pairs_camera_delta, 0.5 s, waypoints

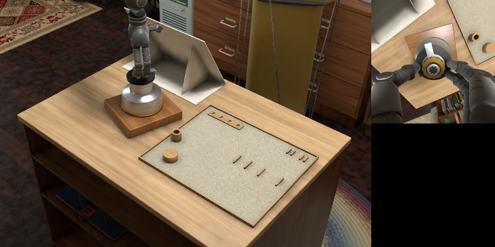R -161 -202 1805, -1 78 63, 24 61 -75, 61, tips 0 -42 177, 15 41 178, -15 41 178. Base. Camera 1175, 0 -78 -62

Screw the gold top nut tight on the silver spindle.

position x=-2 y=+2 z=+0 rotation rx=+0.2 ry=-42.2 rz=-33.9 grip=+1 thumb thumb_x=+0 thumb_y=+0 thumb_z=+0 index index_x=+0 index_y=+0 index_z=+0 middle middle_x=+0 middle_y=+0 middle_z=+0 | base forward=+0 left=+0 turn_left=+0.0
